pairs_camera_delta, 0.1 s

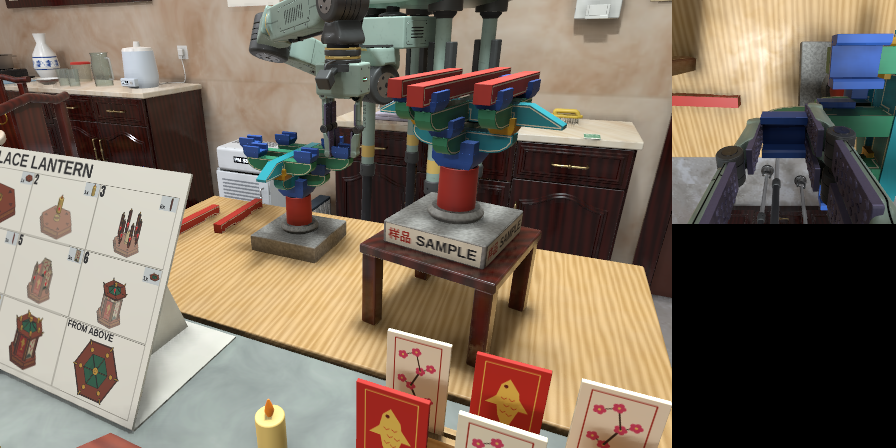R 14 -146 860, 1 92 39, -90 -16 40, 33. Base. Camera 421, -2 -92 -39

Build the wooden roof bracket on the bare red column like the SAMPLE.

position x=+0 y=+0 z=+0 grip=+11 | base forward=+0 left=+0 turn_left=+0.0
